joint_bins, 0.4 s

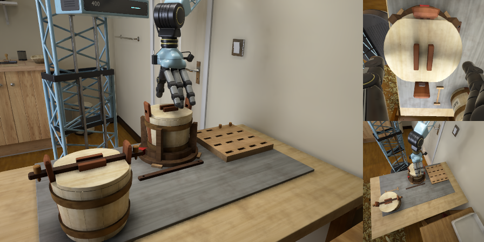R joints -53 82 -58 129 105 61 -57, 519 -1 237, 1 0 -100, 93 -35 1, 149, tips 0 -87 179, 30 113 166, 0 86 179, -30 117 163. Torso joints 864. Base. Camera 1130 -683 471, -59 73 -34, 77 63 3

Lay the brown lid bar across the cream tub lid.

128 127 127 128 127 128 128 255 128 130 128 128 133 125 128 125 128 128 131 125 128 128 128 128
